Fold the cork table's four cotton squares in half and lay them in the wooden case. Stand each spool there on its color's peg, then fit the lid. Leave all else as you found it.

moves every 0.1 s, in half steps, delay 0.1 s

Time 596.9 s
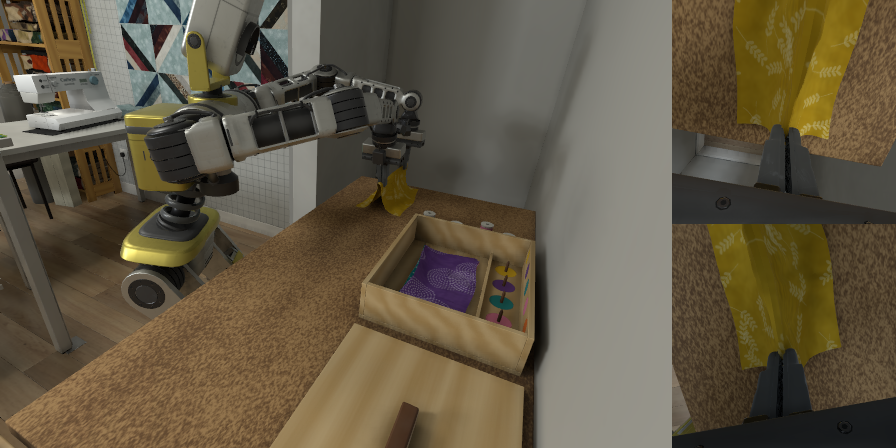C526 R539590500509598518589500455002e505528424 L561590543499600500411499545002e492526560

R517456472 L511456475500496498500
R518456470500496498500 L511458473498496498500
R517458472500496498500 L511458473498496498500
R515458472498496498500 L511458473500496498500
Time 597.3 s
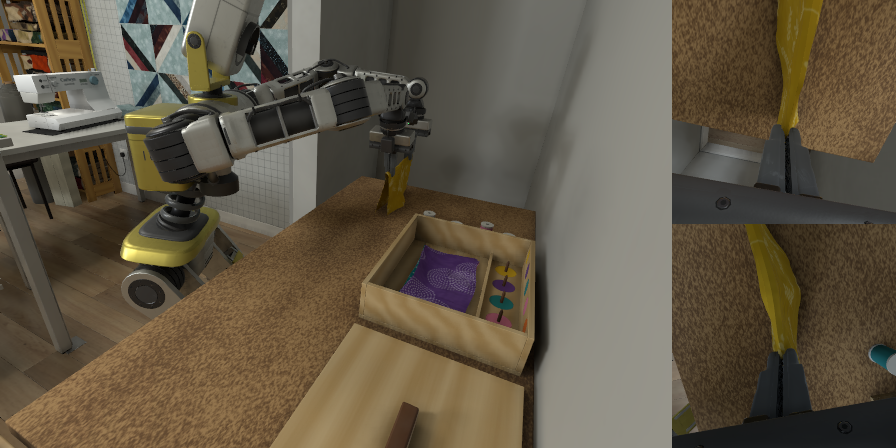C526 R543580494509598518590499457002e505523420 L563580538500600500410501543002e493523557

R518460470498494498500 L509460473500494498500
R518462468498494498500 L509460471498494498500
R518462466498494498500 L507462471498494498500e502478480
R516464468498492496500 L505466470498494496500
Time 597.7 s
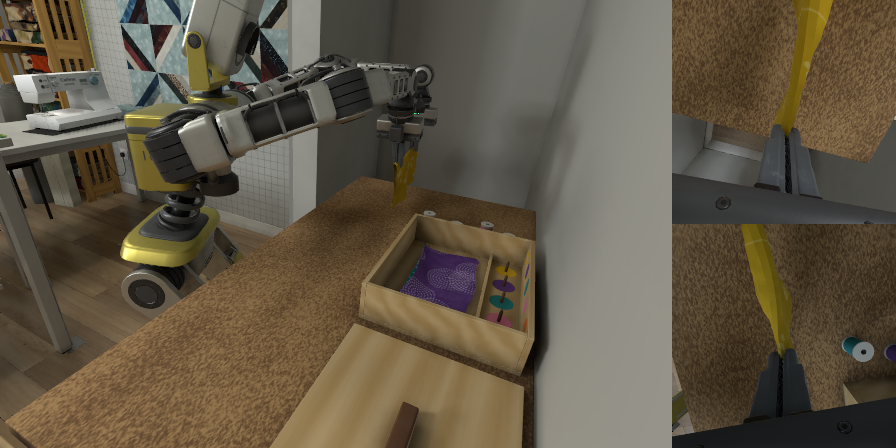C526 R547571487510598517592497461002e505520415 L565571532502600499408502539002e495519552

R516466470498492496500 L505468472498492496500
R515472472498494496500 L505472474498492496500
R515476474498494498500 L504476478498494496500
R513478475498494498500 L502478480498496498500
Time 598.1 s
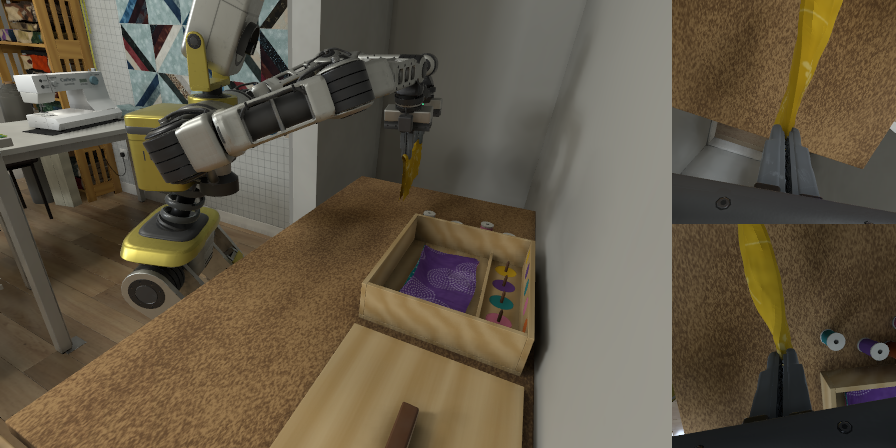C526 R550564480512598517594494466002e505516410 L567564526505600498406505534002e496515549

R510482479498496498500 L502482482498496498500
R508486483500496496500 L502486484498494498500
R506488487500496498500 L501490488500496498500
R503494492 L501494494
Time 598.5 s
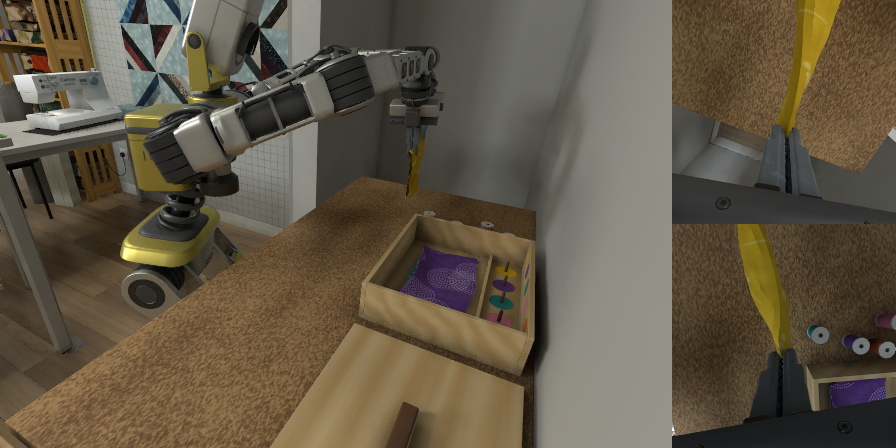C526 R552560476514598517595492469002e505515407 L567560522507600497405507531002e496514547

L500498498
hold
R500500500
hold
